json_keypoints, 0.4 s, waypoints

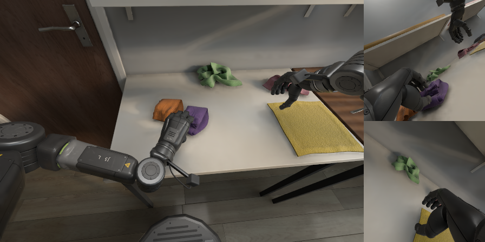R 511 -387 113, 8 0 -100, 99 -7 8, 52, tips 15 13 124, 21 80 125, 4 80 125, -13 81 122, -28 83 109. L 467 -63 47, 66 -36 -66, -58 32 -75, 19, tips 15 -30 125, 21 -64 125, 4 -64 125, -13 -63 122, -28 -63 109. Base. Head -5 42. Camera 163 -9 467, 61 -6 -79, -9 -100 1
{"right": {"points": [500.6, -386.4, 232.3, 474.9, -384.2, 109.7, 546.3, -389.1, 115.7], "thumb": [15.0, 13.2, 124.2], "index": [20.9, 79.8, 125.5], "middle": [4.2, 80.3, 124.9], "ring": [-12.5, 80.7, 121.7], "little": [-27.7, 83.0, 109.0]}, "left": {"points": [388.0, -20.1, 126.5, 455.4, -56.5, 32.1, 478.3, -69.0, 61.4], "thumb": [15.2, -29.7, 124.7], "index": [21.1, -64.1, 125.4], "middle": [3.9, -63.7, 125.5], "ring": [-12.7, -63.0, 121.8], "little": [-28.1, -63.3, 109.4]}, "base": [0.0, 0.0, 0.000], "head": [-0.087, 0.732]}

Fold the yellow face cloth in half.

{"right": {"points": [500.6, -386.5, 232.1, 474.8, -384.4, 109.5, 546.4, -389.3, 115.5], "thumb": [15.0, 12.7, 124.4], "index": [20.9, 80.7, 124.9], "middle": [4.2, 81.0, 125.1], "ring": [-12.5, 80.4, 121.5], "little": [-27.6, 83.1, 109.0]}, "left": {"points": [369.4, -9.9, 123.7, 437.2, -46.4, 29.7, 459.4, -58.5, 58.1], "thumb": [15.2, -30.5, 124.6], "index": [21.1, -63.1, 125.4], "middle": [4.1, -64.2, 125.6], "ring": [-12.7, -63.4, 122.0], "little": [-27.7, -65.2, 108.9]}, "base": [0.0, 0.1, 0.000]}
